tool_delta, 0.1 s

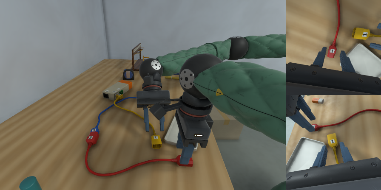R 36 315 383, 3 69 -72, -100 0 -5, 36. L 101 310 280, -7 100 0, 3 0 100, 39. Camera 351, 0 46 89, 100 1 0

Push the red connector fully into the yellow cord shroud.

R497501516501500499500 L499499517500500502500
